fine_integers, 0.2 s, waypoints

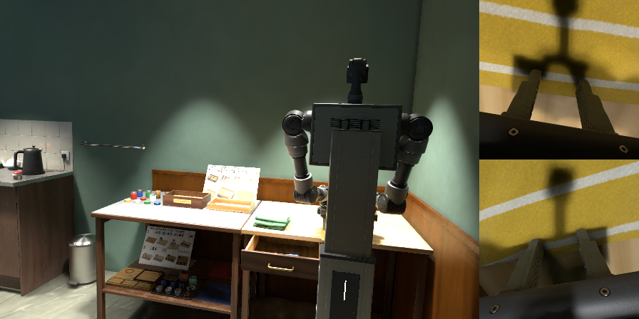R 458 -144 816, 1 5 -100, 100 -8 0, 41. L 477 88 816, 0 -3 -100, -100 8 -1, 43. Base. Camera -1502 104 1423, 96 25 -12, 26 -97 3
45830,-14392,81581,-22818,-21162,-561,4081,47671,8756,81629,21197,-22919,402,4265,0,0,0

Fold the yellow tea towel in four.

45840,-14294,81268,-22819,-21159,-566,3681,47680,8756,81416,21201,-22918,408,3665,14,0,-5
